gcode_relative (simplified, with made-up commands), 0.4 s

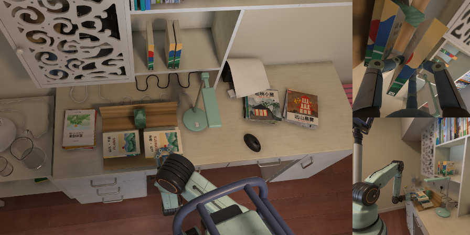R 454 150 133, 97 -25 -1, 1 -3 100, 14, tips 0 -24 146, 7 8 141, -7 8 142. Base. Camera 33 375 1457, 38 -23 -90, -37 -92 8

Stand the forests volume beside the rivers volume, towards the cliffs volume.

G91 G1 X24.1 Y-5.6 Z57.3 A15.1 B-3.6 C-0.7 S0.0
M100 (thumb) 0.0 1.1 -0.9
M100 (index) 1.2 -0.3 0.6
M100 (middle) -1.5 -0.6 0.3
